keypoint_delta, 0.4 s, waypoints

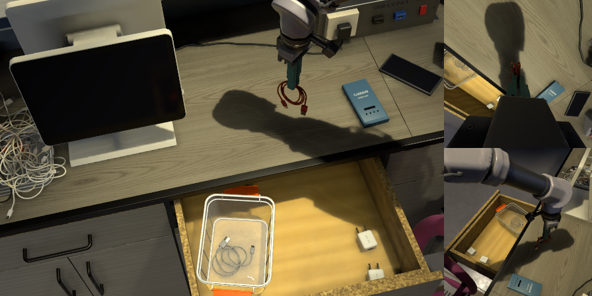R 106 1056 897, 0 100 0, 62 0 78, 4. Camera 1365, -5 83 56, 100 6 0

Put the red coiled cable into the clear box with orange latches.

R492499483502501504497501497
